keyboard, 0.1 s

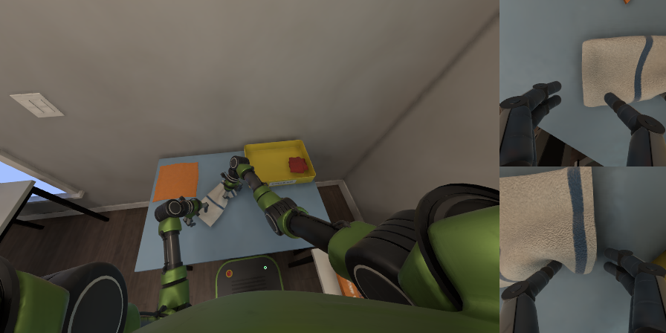R -96 893 413, 0 100 0, 67 0 74, 62, tips 0 -40 146, 12 39 146, -12 39 147. L -255 838 260, 0 100 0, 69 0 72, 63, tips 0 41 146, 12 -39 147, -12 -40 147. Base. Head -8 56. Camera 1698, 0 83 56, 100 0 0

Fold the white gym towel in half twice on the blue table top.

R> f1 w1 x2
